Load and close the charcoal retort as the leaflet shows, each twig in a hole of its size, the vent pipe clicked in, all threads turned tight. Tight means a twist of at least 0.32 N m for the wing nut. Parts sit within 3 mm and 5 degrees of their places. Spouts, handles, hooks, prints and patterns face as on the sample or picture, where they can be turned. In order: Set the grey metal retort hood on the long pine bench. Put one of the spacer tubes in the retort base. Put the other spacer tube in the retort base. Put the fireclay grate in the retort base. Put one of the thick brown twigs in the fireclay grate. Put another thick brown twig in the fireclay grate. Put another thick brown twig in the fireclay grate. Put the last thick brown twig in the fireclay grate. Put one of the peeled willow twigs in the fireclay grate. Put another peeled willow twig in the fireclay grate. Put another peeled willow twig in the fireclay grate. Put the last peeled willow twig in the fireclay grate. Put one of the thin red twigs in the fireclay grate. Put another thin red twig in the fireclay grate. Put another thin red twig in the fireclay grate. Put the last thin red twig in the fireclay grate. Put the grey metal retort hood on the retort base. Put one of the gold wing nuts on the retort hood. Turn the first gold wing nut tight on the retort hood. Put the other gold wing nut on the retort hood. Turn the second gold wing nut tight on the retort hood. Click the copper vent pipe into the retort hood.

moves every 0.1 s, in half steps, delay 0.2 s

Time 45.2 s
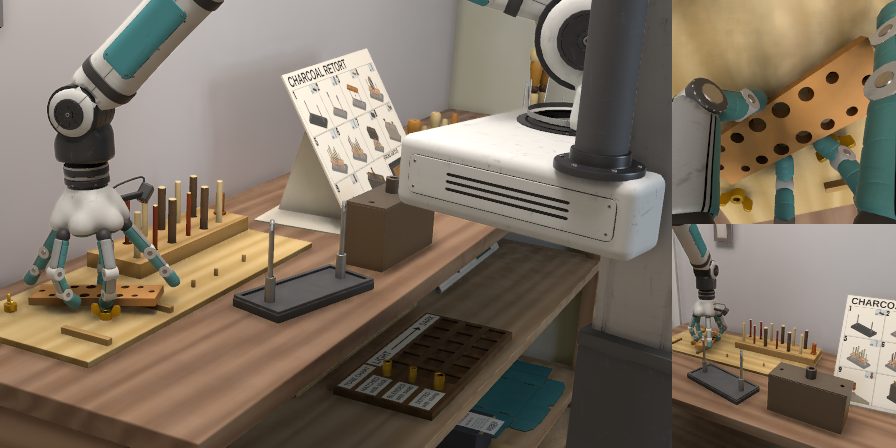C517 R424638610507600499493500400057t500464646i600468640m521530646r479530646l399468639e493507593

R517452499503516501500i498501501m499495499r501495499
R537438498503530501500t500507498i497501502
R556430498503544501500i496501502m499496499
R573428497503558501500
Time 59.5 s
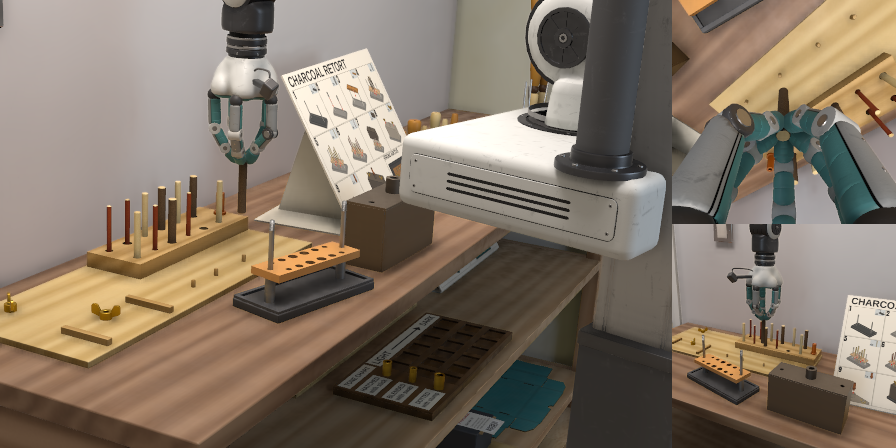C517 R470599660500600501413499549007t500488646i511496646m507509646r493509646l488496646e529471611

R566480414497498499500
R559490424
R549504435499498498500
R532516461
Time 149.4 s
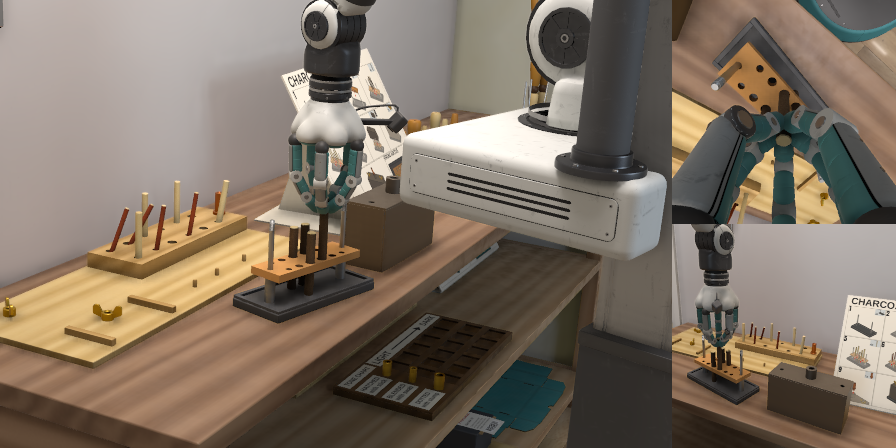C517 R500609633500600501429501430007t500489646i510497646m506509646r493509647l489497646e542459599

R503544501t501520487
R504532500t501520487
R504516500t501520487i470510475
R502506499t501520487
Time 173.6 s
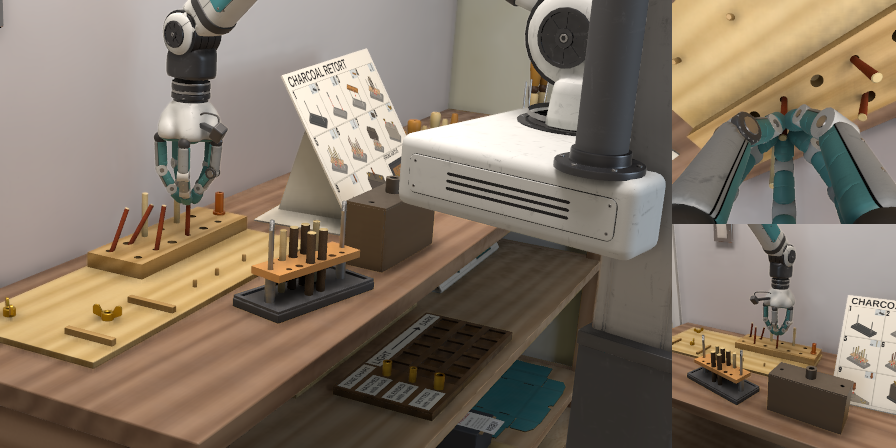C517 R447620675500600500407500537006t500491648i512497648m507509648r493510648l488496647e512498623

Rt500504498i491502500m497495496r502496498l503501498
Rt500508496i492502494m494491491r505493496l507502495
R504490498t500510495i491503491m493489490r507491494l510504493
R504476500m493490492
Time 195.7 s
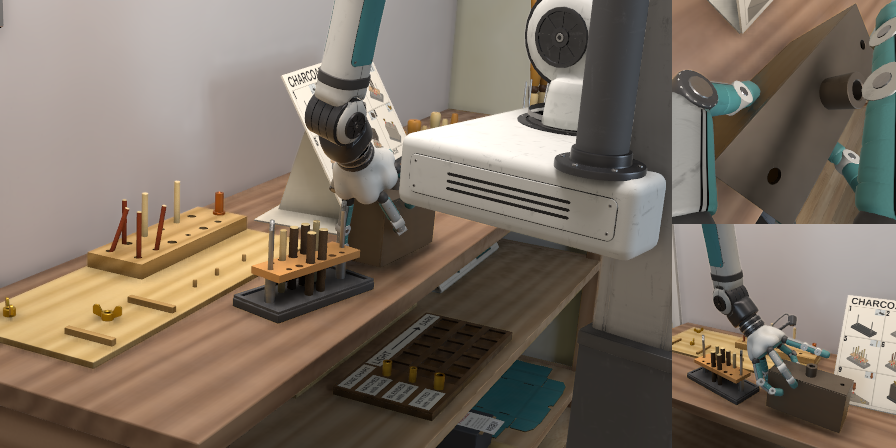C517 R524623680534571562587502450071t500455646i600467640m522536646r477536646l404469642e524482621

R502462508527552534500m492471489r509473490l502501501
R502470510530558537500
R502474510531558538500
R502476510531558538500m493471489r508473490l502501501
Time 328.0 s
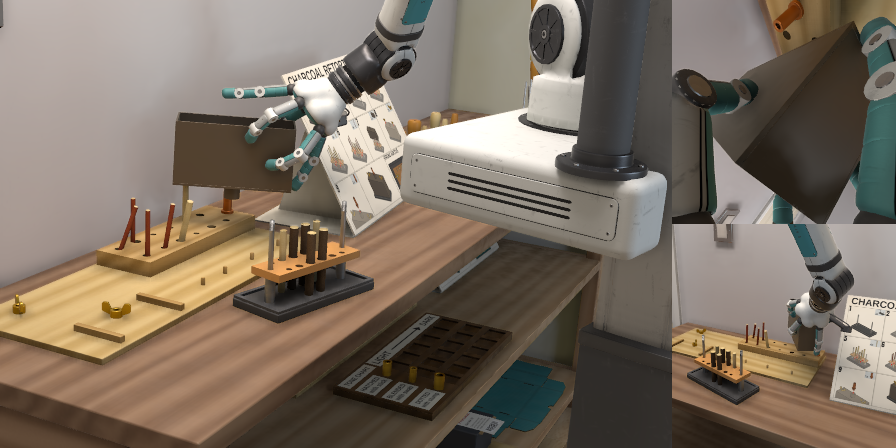C517 R475603694423563493507498400073t500453646i591471645m526534646r473534646l402468641e547485639

R501498497
hold
R502498499r508471488
R504498498
R503498496
R504496498
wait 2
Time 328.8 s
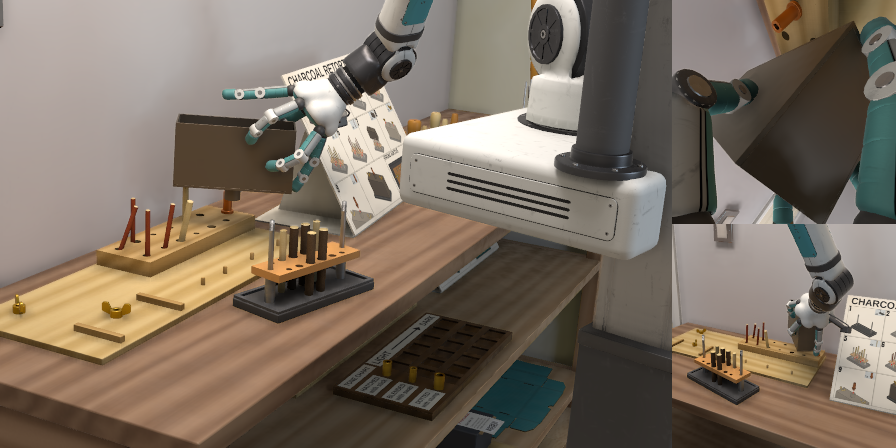C517 R475604694423563493507498400073t500453646i591471645m526534647r473534646l402468641e547485639

R505496497
R506496499
R505496502
R500498500
R496500497
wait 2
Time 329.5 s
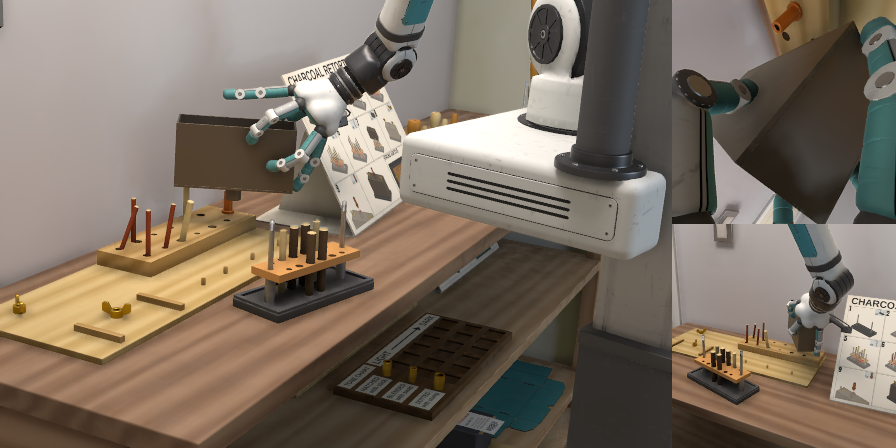C517 R475604694423563493507498400073t500453646i591471644m527534647r473534646l402468641e547485639

hold
hold
R499506498
R499516498
R497526499
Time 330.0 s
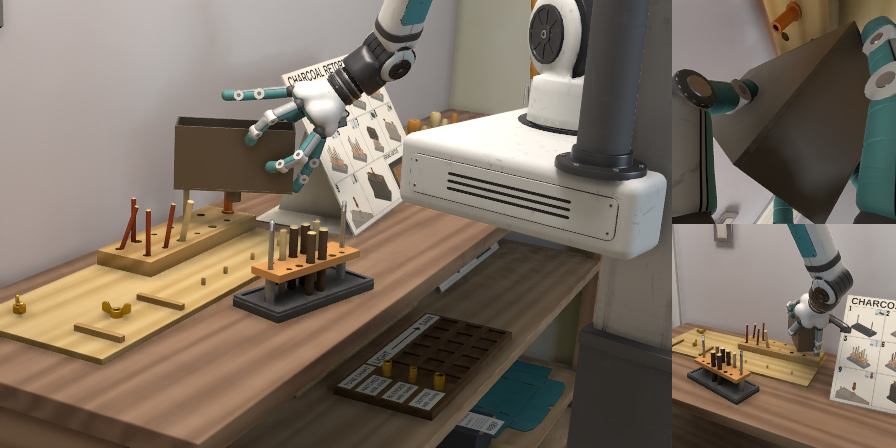C517 R474605694423564493507498400073t500453646i591471644m527534647r474534646l402468641e547485639

R497528499500500500500
R493518499501500493500
R490504498501500488500
R489492496501500488500
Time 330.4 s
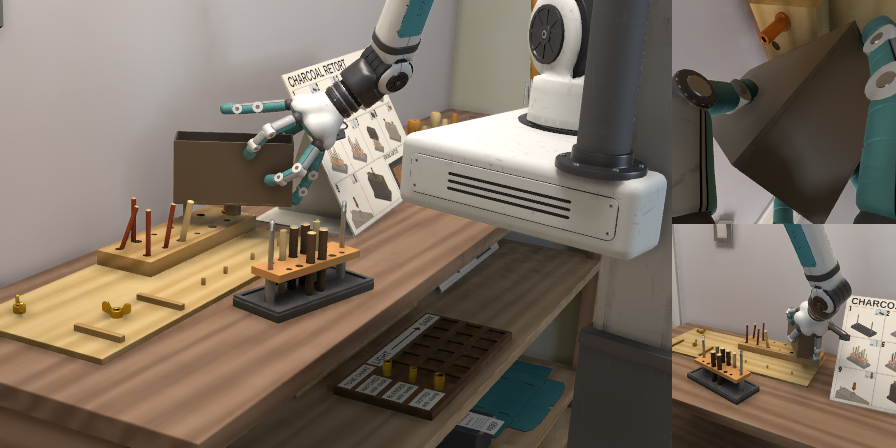C517 R474611694425566493507497400073t500453646i592471644m527534646r474534646l402468641e545489641

R490486498502500490500
R493486499
R495486498501500497500
R497486499
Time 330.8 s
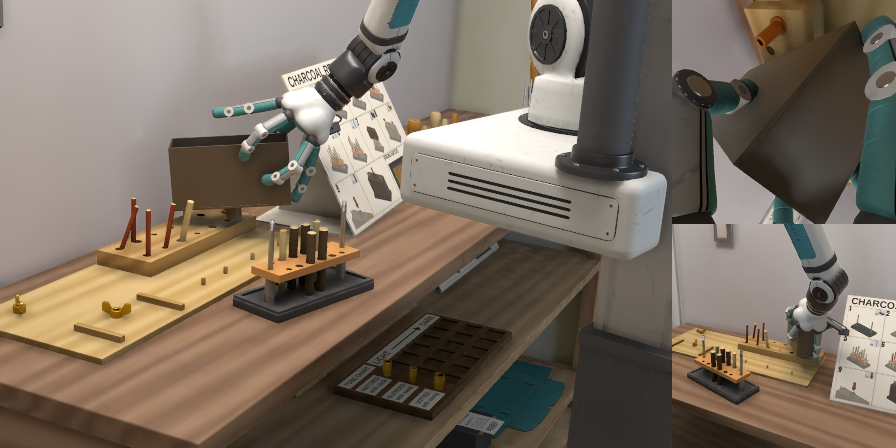C517 R472610694430571494507497400073t500453646i592471644m527534646r474534646l402468641e543486639

R499486498500500500500
R501488497500500500500
hold
R502492499
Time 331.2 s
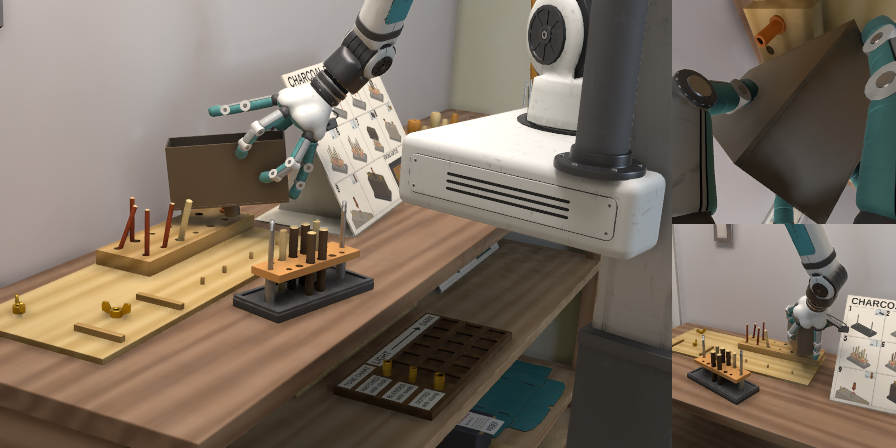C517 R471609694431573494506497400073t500453646i592471644m527533647r474535646l402468641e543486638

hold
Rm495480493r506470488
R504492498
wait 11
Rr505469489
hold
hold
hold
hold
hold
hold
hold
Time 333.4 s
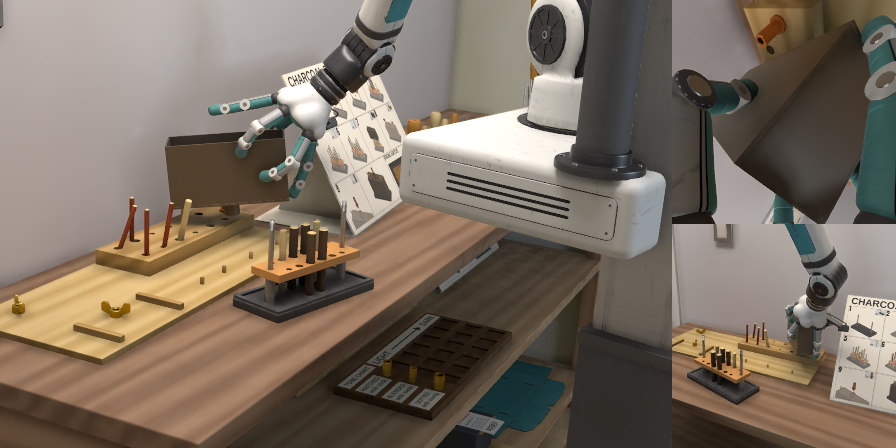C517 R471608694432573494506497400073t500453646i592471644m527534647r474535646l402468641e543485638

hold
hold
Rm494481494r505469488
hold
hold
hold
hold
hold
R501492497
hold
hold
R504492498
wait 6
R501492497
hold
hold
R504492498
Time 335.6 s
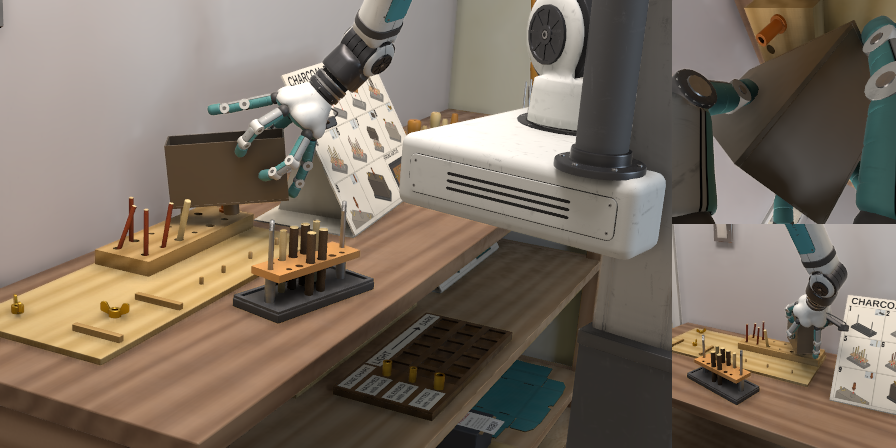C517 R471608694432573494506497400073t500453646i592471644m527534647r474535646l402468641e543485638

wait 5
Rr504468488
hold
hold
R501492497
hold
hold
R504492498
hold
hold
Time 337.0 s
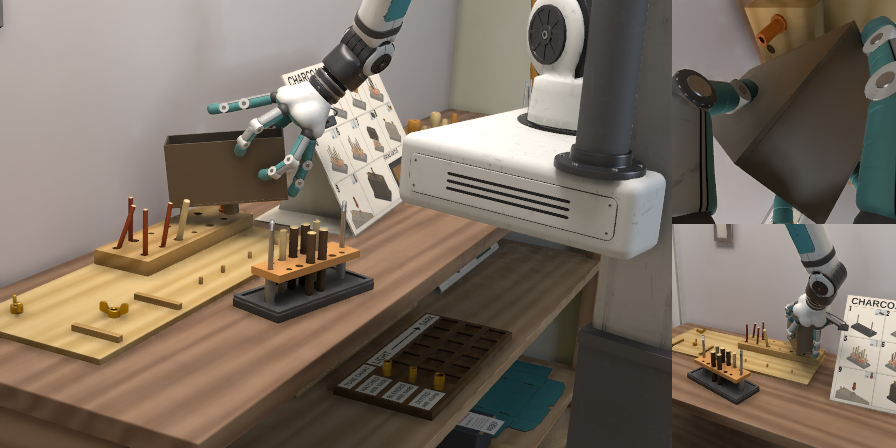C517 R471608694432573494507497400073t500453646i592471644m526534647r473534646l402468641e543485637

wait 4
R501492497
hold
hold
R504492498
hold
hold
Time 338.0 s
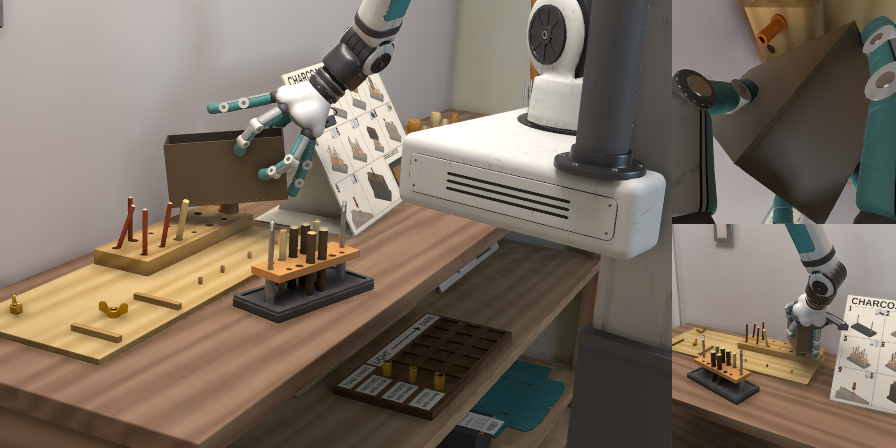C517 R471608694432573494507497400073t500453646i592471644m526534647r473534646l402468641e543485637

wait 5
R501492497
hold
hold
R504492498
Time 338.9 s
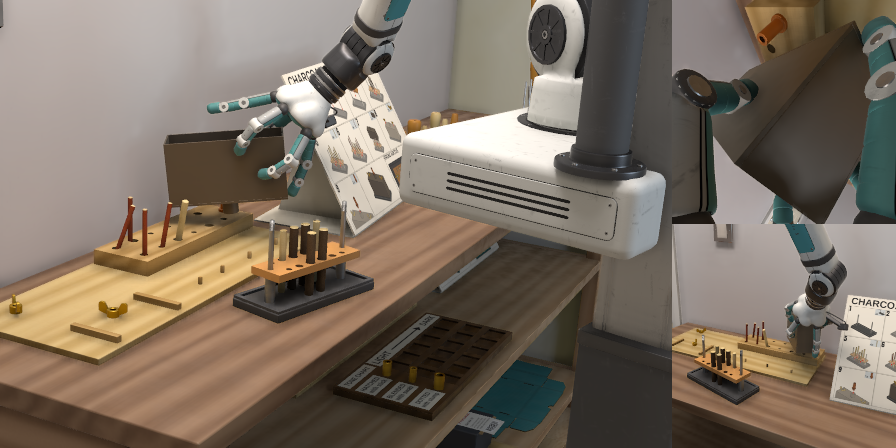C517 R471608694432573494506497400073t500453646i592471644m526534647r473534646l402468641e543485637

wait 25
R501492497
hold
hold
R504492498
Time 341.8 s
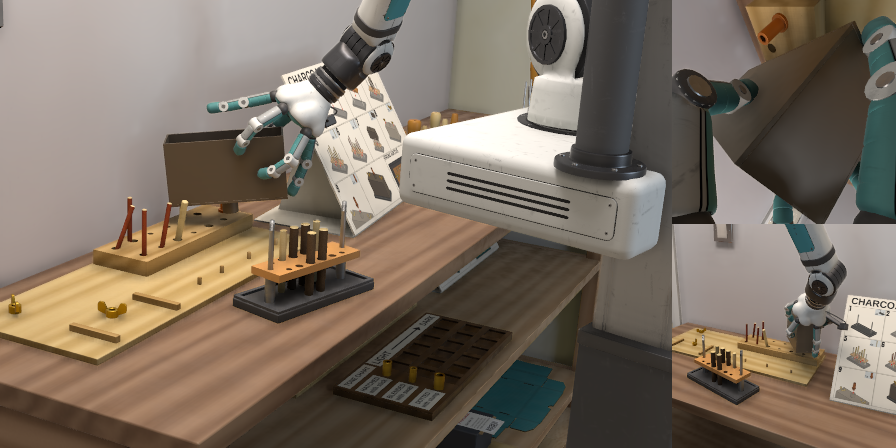C517 R471607693432573494506497400073t500453646i592471644m526534647r473534646l402468641e543485637

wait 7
R501492497
hold
hold
R504492498
hold
hold
hold
hold
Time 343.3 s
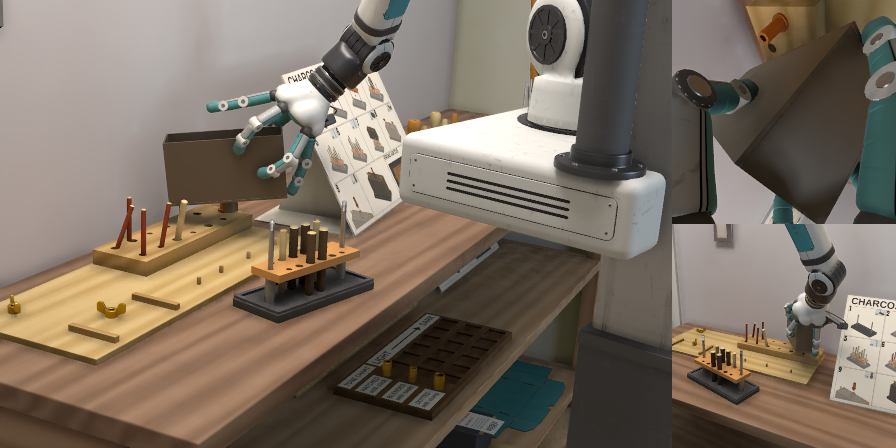C517 R471607693432573494506497400073t500453646i592471644m526534647r473534646l402468641e543484637

hold
hold
R503492496
hold
hold
R502492499
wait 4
Rm495480493
hold
hold
hold
R503490496
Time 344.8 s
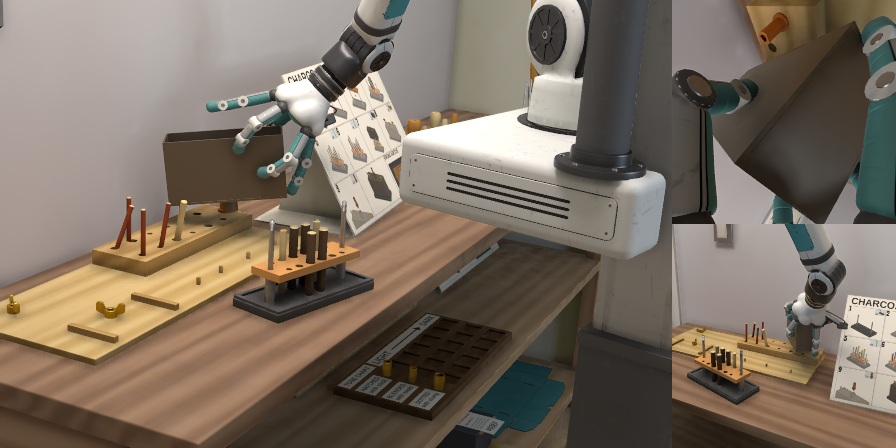C517 R471607693432573494506497400073t500453646i592471644m526534646r473534646l402468641e543484637

hold
hold
R502494499
hold
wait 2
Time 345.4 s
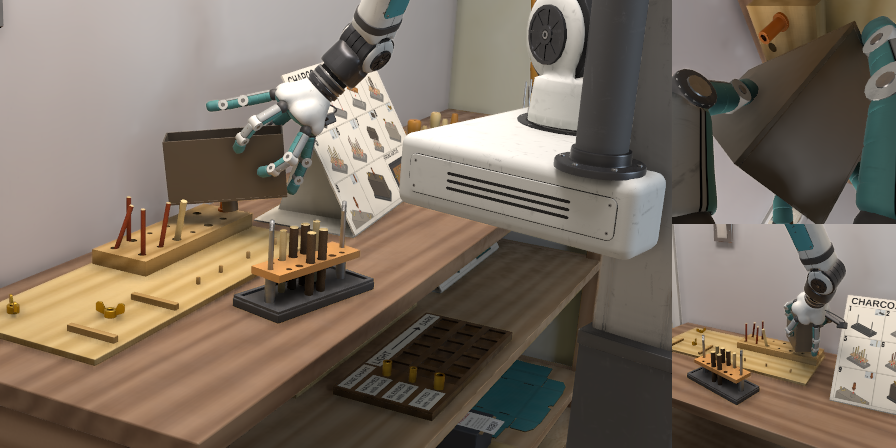C517 R471607693432573494506497400073t500453646i592471644m526534646r473534646l402468641e543484637

hold
hold
hold
hold
R504490498
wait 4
R501492497
hold
Rr505469489
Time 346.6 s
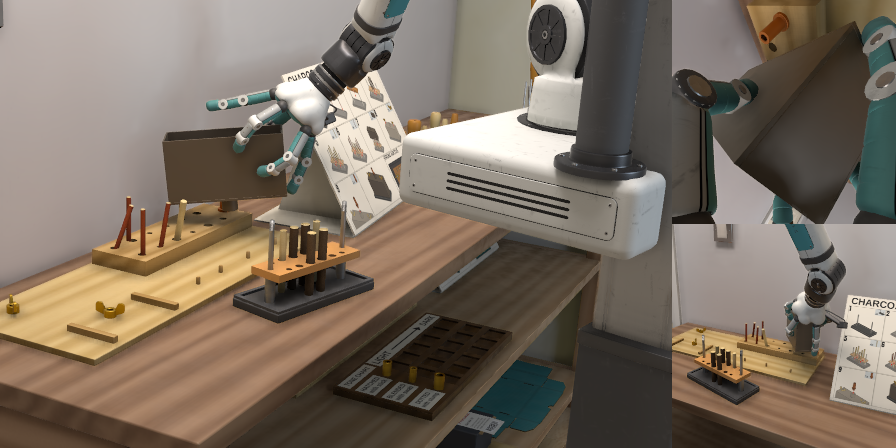C517 R471606693432573494506497400073t500453646i592471644m526534646r473534646l402468641e543484636

hold
hold
hold
hold
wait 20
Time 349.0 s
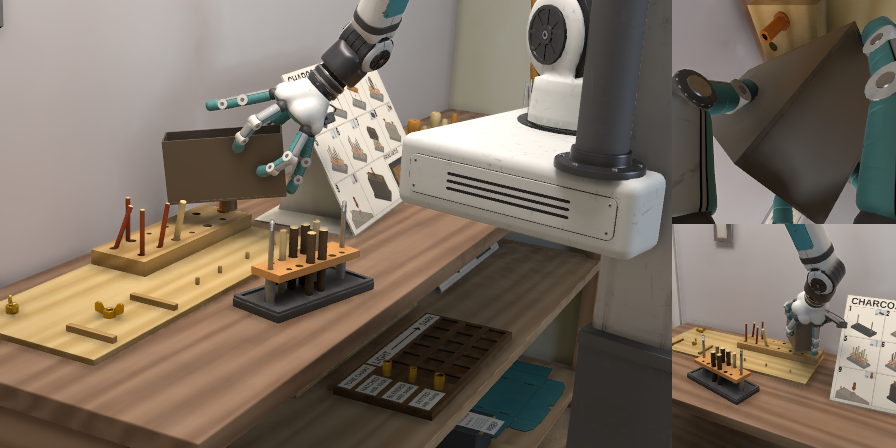C517 R470606693432573494506497400073t500453646i592471644m526534646r473534646l402468641e543484636

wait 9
R504490498
hold
Rt500537485m496479493r506469489
hold
hold
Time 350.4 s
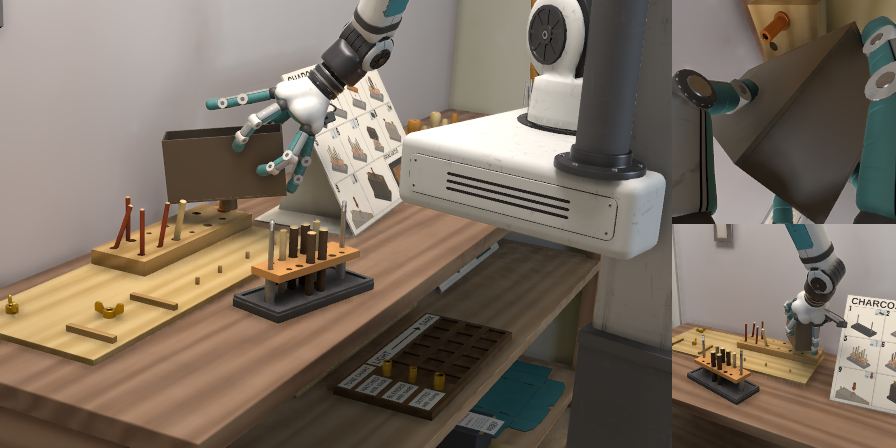C517 R470606693432573494506497400073t500453646i592471644m526534646r473534646l402468641e543483636

hold
hold
hold
R501492497
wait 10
R504492498
hold
hold
hold
R502492499
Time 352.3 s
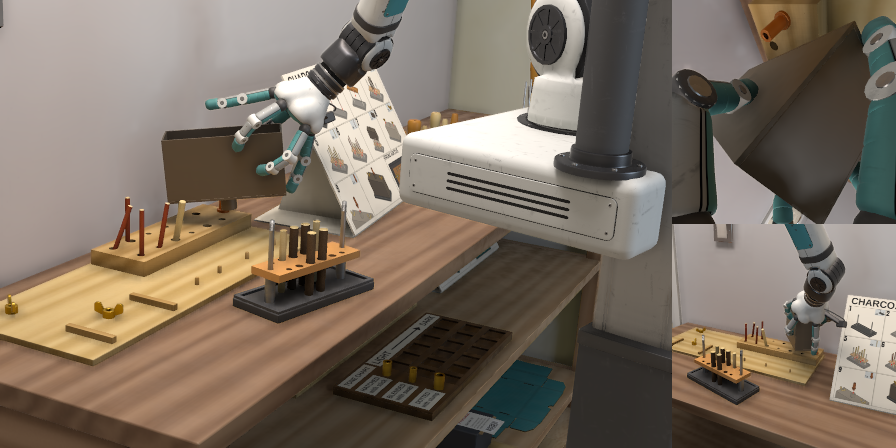C517 R470606693431573494506497400073t500453646i592471644m526534646r473534646l402468641e543483636

hold
hold
hold
hold
hold
R503492496
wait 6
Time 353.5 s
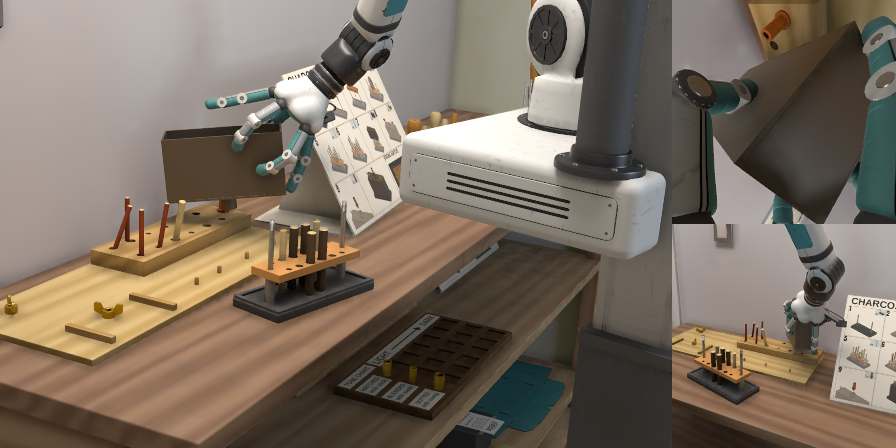C517 R470606692431573494506497400073t500453646i592471644m526534646r473534646l402468641e543483636

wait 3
R504490498
hold
R502492499
hold
hold
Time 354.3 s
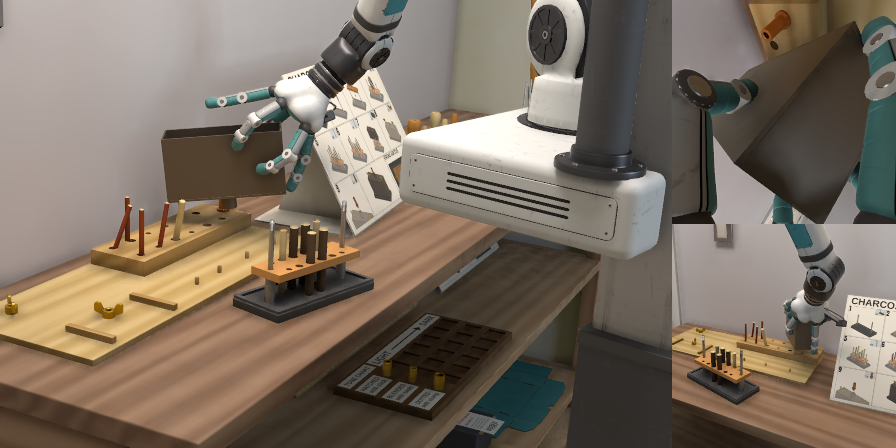C517 R470605692431573494506497400073t500453646i592471644m526534646r473534646l402468641e543483636

Rm497480493r507469488
hold
R504492498
hold
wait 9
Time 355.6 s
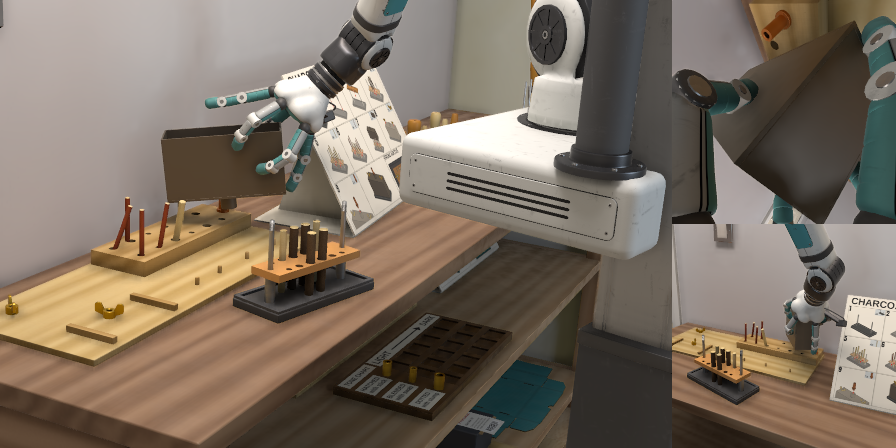C517 R470605692431573494506497400073t500453646i592471644m526534646r473534646l402468641e543483636

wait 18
R504490498
hold
hold
hold
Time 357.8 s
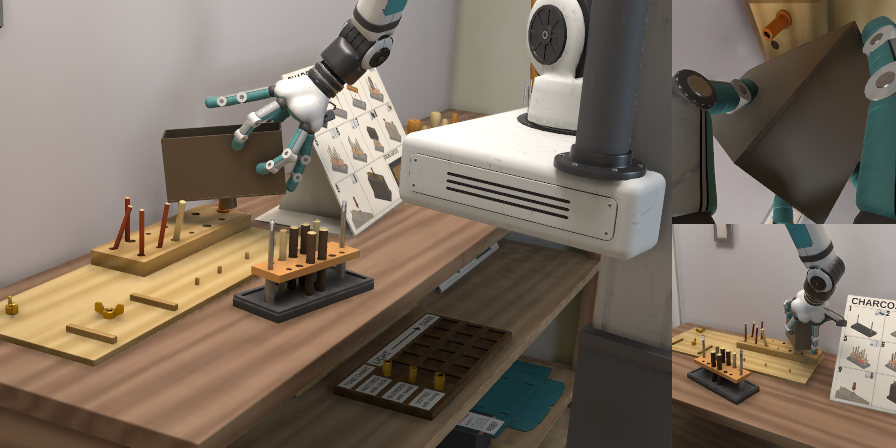C517 R470605692431573494506497400073t500453646i592471644m526534646r473534646l402468641e543483636

hold
hold
hold
hold
R501492497
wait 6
R504492498
hold
hold
hold
hold
hold
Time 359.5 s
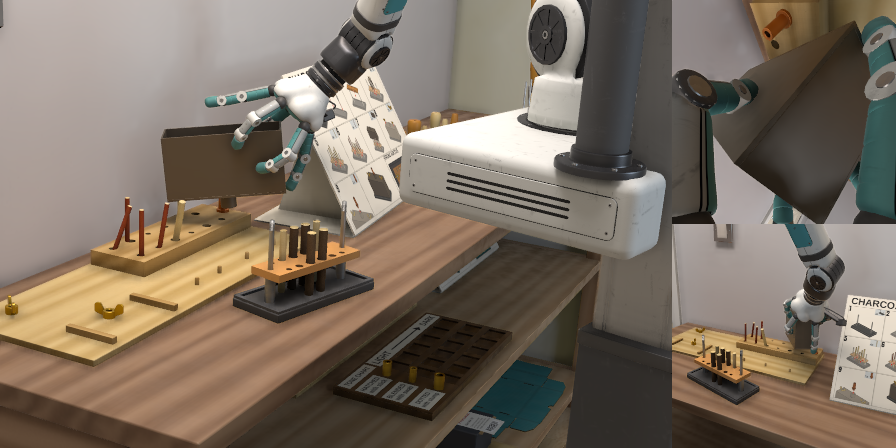C517 R470605692431573494506497400073t500453646i592471644m526534646r473534646l402468641e543483635

hold
hold
R502492499
hold
hold
R504492498
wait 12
R504490498
hold
hold
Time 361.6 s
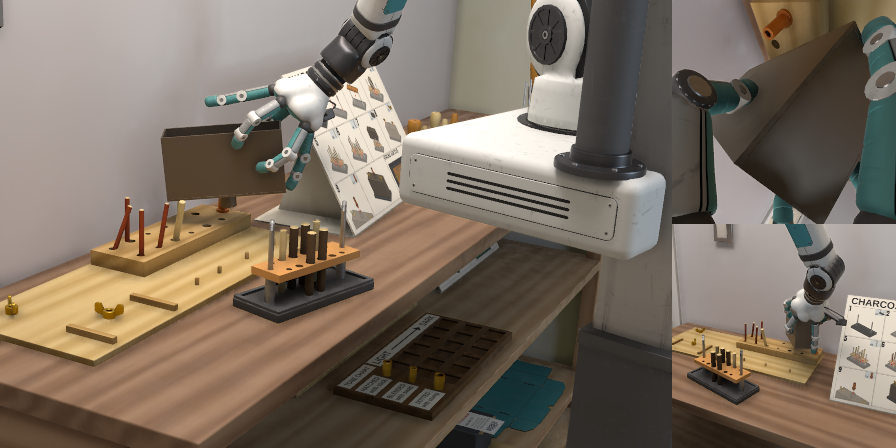C517 R470605692431573494506497400073t500453646i592471644m527534646r473534646l402468641e543483635

hold
hold
hold
R502492499
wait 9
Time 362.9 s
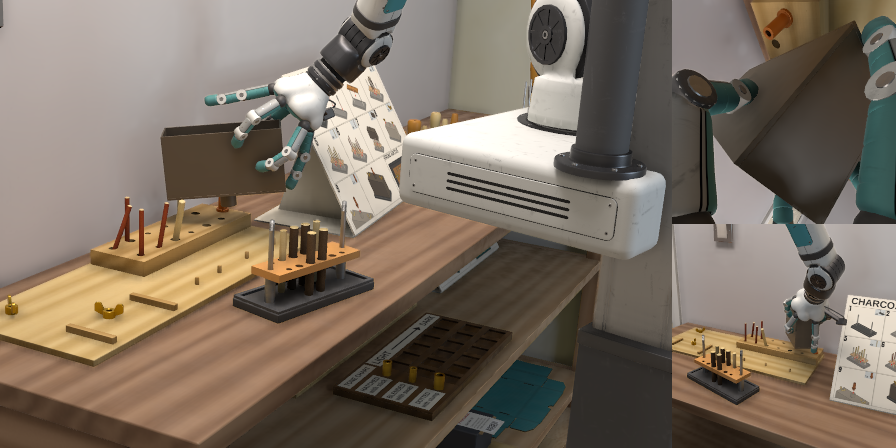C517 R470604692431573494506497400073t500453646i592471644m526534646r473534646l402468641e543482635

hold
hold
hold
hold
hold
Rm497481494r507468487
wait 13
R504492498
hold
hold
hold
hold
hold
hold
hold
hold
hold
R502490499
hold
hold
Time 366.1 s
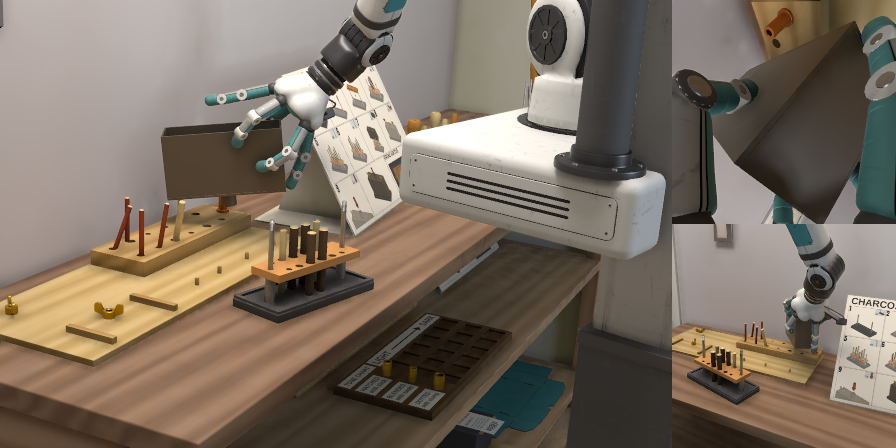C517 R470604692432573494506497400073t500453646i592471644m526534646r473534646l402468641e543482635

hold
hold
hold
hold
hold
hold
R504492498
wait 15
R504490498
